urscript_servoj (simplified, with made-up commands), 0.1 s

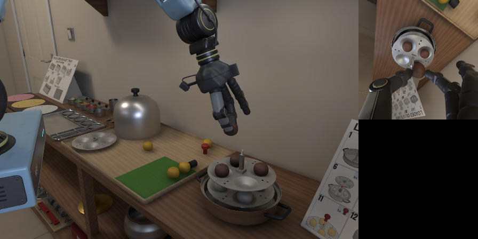R joints -33 23 -26 122 -16 25 -24, 656 30 1057, 27 -24 -93, 68 74 0, 27, tips 0 -25 176, 30 100 174, 0 25 178, -30 101 174. Torso joints 566. Camera 260 -597 1328, 34 88 -34, 93 -37 -1
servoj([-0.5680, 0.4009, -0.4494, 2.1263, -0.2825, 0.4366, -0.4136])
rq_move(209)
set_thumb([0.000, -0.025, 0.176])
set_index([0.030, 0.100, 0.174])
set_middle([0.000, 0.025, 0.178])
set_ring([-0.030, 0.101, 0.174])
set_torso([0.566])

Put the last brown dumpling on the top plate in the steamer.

servoj([-0.5553, 0.4303, -0.5012, 2.1116, -0.2550, 0.4734, -0.3251])
rq_move(234)
set_thumb([0.000, -0.021, 0.175])
set_middle([0.000, 0.020, 0.176])
